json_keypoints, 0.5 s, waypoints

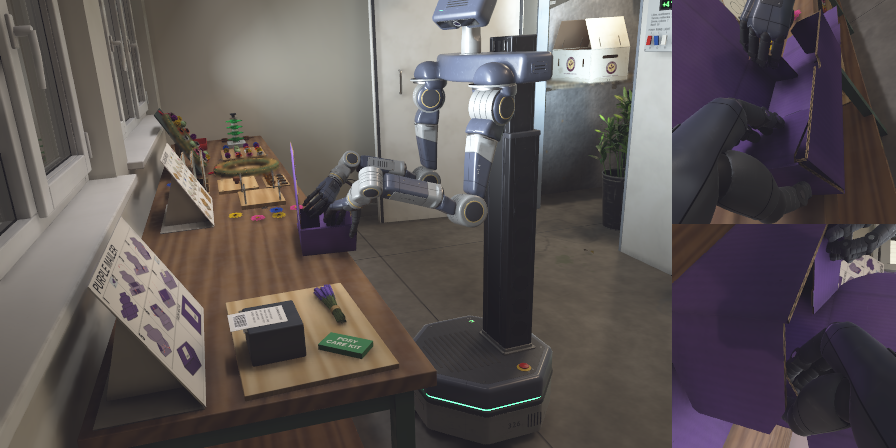R 546 -158 799, 74 -17 -65, 22 97 -1, 0, tips 15 40 124, 20 53 125, 3 51 125, -13 49 121, -28 50 109. L 496 87 807, 10 -20 -98, -25 94 -22, 66, tips 21 -26 125, 22 -106 124, 4 -108 125, -13 -107 122, -28 -104 102. Base. Camera 932 1650 1346, -24 -92 -30, -96 27 -7
{"right": {"points": [458.1, -137.0, 877.2, 544.1, -167.7, 798.7, 548.6, -148.2, 798.5], "thumb": [14.5, 40.3, 123.6], "index": [20.3, 52.9, 124.6], "middle": [3.0, 50.5, 124.6], "ring": [-12.5, 48.5, 121.4], "little": [-28.0, 50.3, 109.3]}, "left": {"points": [483.7, 111.0, 923.9, 484.9, 128.1, 797.5, 506.6, 46.8, 816.1], "thumb": [20.6, -25.6, 124.9], "index": [22.4, -105.6, 124.3], "middle": [4.4, -107.7, 124.9], "ring": [-13.1, -106.8, 122.2], "little": [-27.8, -104.0, 102.4]}, "base": [0.0, 0.0, 0.000]}

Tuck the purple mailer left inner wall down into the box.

{"right": {"points": [458.1, -135.7, 870.1, 543.0, -165.8, 790.1, 547.4, -145.8, 789.8], "thumb": [16.7, 72.2, 106.9], "index": [19.3, 30.8, 112.6], "middle": [5.0, 41.1, 118.6], "ring": [-11.9, 43.0, 118.7], "little": [-27.9, 50.2, 109.3]}, "left": {"points": [537.1, 88.3, 902.6, 538.9, 115.1, 778.5, 535.7, 32.8, 788.4], "thumb": [20.5, -24.9, 124.7], "index": [22.3, -105.3, 124.4], "middle": [2.1, -102.8, 125.7], "ring": [-12.1, -107.0, 121.0], "little": [-27.7, -103.3, 102.6]}, "base": [0.0, -0.2, 0.000]}
